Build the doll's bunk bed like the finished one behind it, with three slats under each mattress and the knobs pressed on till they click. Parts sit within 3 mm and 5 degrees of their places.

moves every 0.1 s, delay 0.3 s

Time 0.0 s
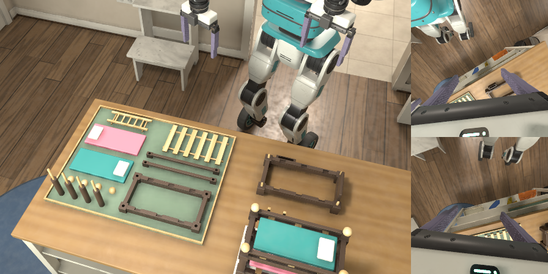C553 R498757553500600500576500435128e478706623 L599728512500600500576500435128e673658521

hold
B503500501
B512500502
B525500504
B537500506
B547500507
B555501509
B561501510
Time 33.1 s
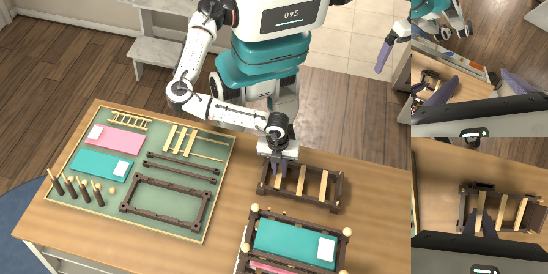C553 R567798439517598499594483472017e485726464 L657728498500600500595500531128e682658568

R499501498498500500500
R500501499496500501500
R499501501
R498501501500500501500
R497501501502500505500
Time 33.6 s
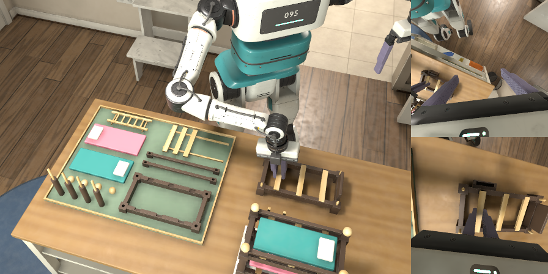C553 R567799438517598497595483472017e485727464 L657728498500600500595500531128e682658568

R499502501503500509500
R501503501502500509500
R501504500502500507500
R501505500502500506500
R501503500501500505500
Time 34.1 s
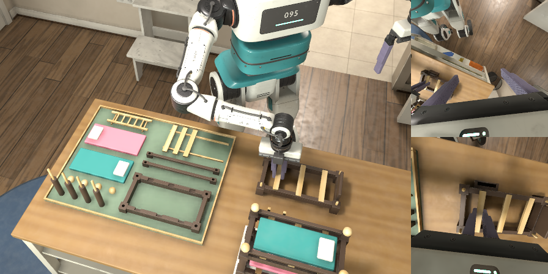C553 R566800438508600499596492472017e488726462 L657728498500600500595500531128e682657568

hold
hold
R500501500500500499511
hold
hold
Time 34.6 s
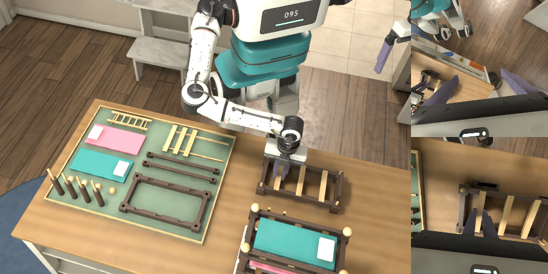C553 R566801438500600501596501472017e496726461 L657728498500600500595500531128e682657568

hold
hold
hold
hold
hold
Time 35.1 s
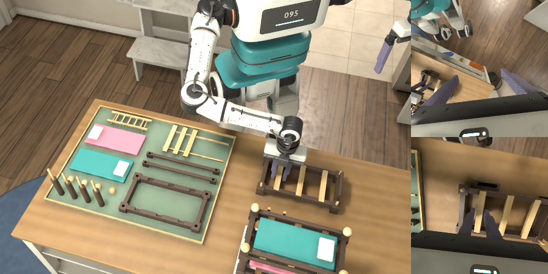C553 R566802438500600501596500472028e495726461 L657728498500600500595500531128e682658568

R497488501
R491477503500503500500
R474477507500508500500
R457485512500513500540e456490510
R448490515500516500540e448490516
R447493516501516501540
R447495516501516501540
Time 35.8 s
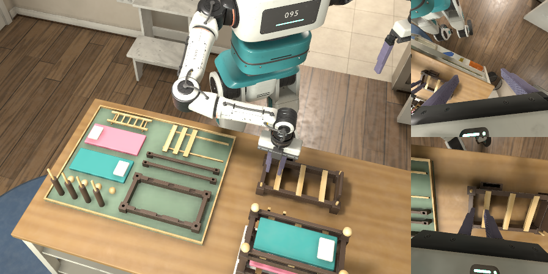C553 R559794440501600500594500465028e489723462 L657729498500600500595500531128e682658568

R447496516501517500540
R447496517501517500536
R447496516501516501500
R447497516500516501500
R447497515500516500500
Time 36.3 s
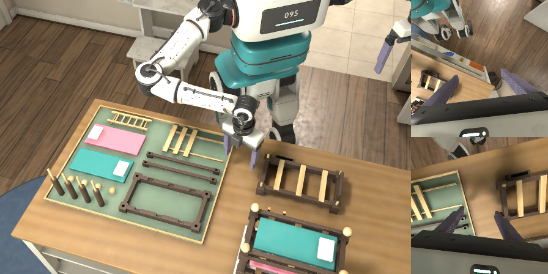C553 R533790448501600500580499440091e462719474 L657729498500600500595500531128e682658568

R447498516501516500500
R447498516501516501500
R447498516500516501500
R447499516500516500500
R447500516501516500500
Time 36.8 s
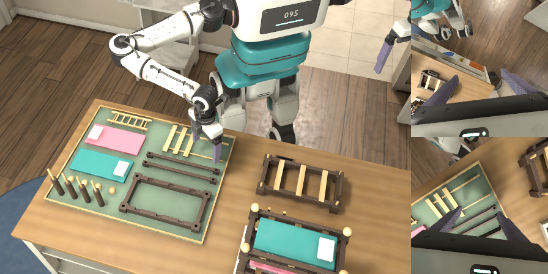C553 R501788457501600500556499417107e440711496 L657728498500600500595500531128e682658568

R447500515501517501500e491484544
R447500515500517501500e494487545
R447500515500516500500
R447501516500516500500
R447502516500516501500
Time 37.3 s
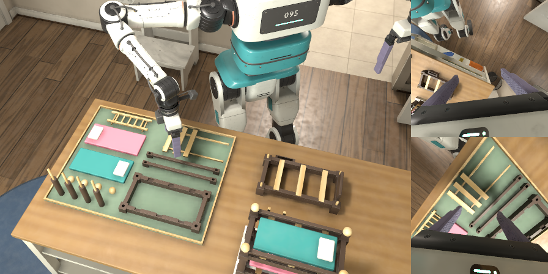C553 R472788466500600500527500404107e431700522 L657728498500600500595500531128e682658568

R447503516501516501500
R447504516501516500500e503495521
R447506516500516500500e502500520
R449508515500516501500
R457510512500513501500
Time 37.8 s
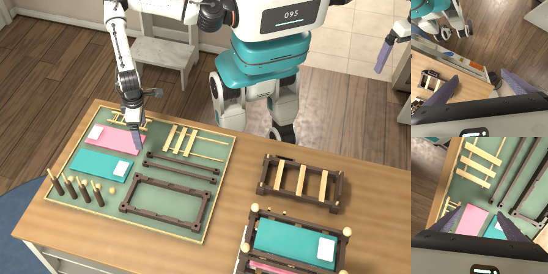C553 R443789474501600500497500400107e431694541 L657728498500600500595500531128e682658568

R467512510500510501500
R480510506500506501500
R491508503
hold
hold
